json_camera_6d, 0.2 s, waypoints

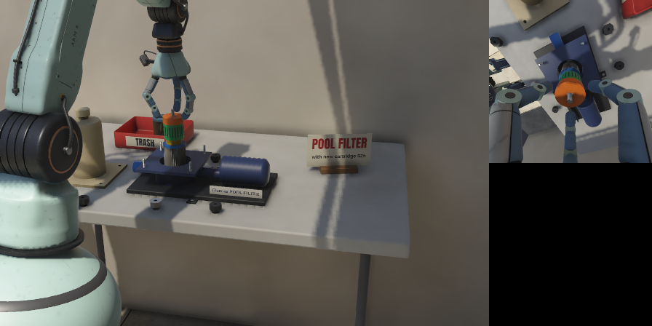R -176 -128 1471, 0 93 38, 92 -15 35, 63, tips 0 -40 146, 34 19 146, -34 19 146. Base. Camera 1389, -1 -93 -38
{"arm": {"position": [-0.176, -0.128, 1.471], "rotation": [-0.382, -0.346, 0.857, 0.924, -0.146, 0.353], "gripper": 0.063, "thumb": [0.000, -0.040, 0.146], "index": [0.034, 0.019, 0.146], "middle": [-0.034, 0.019, 0.146]}, "base": [0.000, 0.000, 0.000]}

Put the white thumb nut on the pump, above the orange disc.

{"arm": {"position": [-0.177, -0.152, 1.457], "rotation": [-0.406, -0.342, 0.848, 0.914, -0.155, 0.375], "gripper": 0.049, "thumb": [0.000, -0.030, 0.146], "index": [0.025, 0.014, 0.146], "middle": [-0.025, 0.014, 0.146]}, "base": [0.000, 0.000, 0.000]}
